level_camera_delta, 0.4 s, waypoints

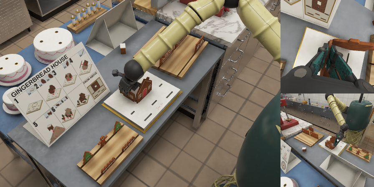R -88 988 879, -23 91 35, 62 -14 77, 7. Camera 1082, -1 76 65, 100 1 0

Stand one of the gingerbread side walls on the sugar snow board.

R506505507490500508501
